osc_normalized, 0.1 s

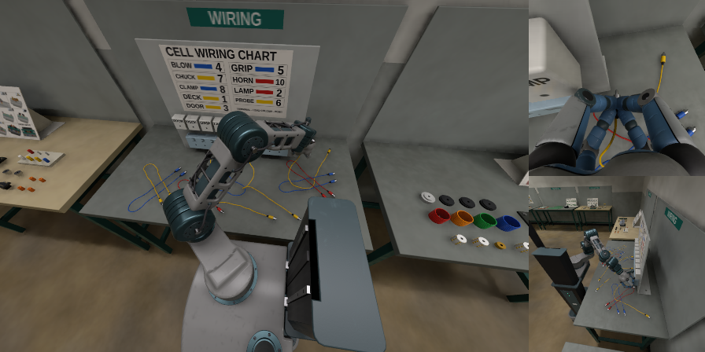R -160 -586 132, -12 -61 -79, -58 68 -44, 5, tips 0 -9 153, 8 0 153, 0 15 155, -15 0 155. Base. Head -83 52. Camera -51 88 737, 7 -62 -78, -99 -12 0

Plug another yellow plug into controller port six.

[0.145, 0.077, 0.019, -0.002, -0.003, 0.021, 1.00, 0.000, 0.000, 0.000, 0.000, 0.000, 0.000, 0.000, 0.000, 0.000, 0.000, 0.000, 0.000, 0.000, 0.000, 0.000, 0.000, 0.000]
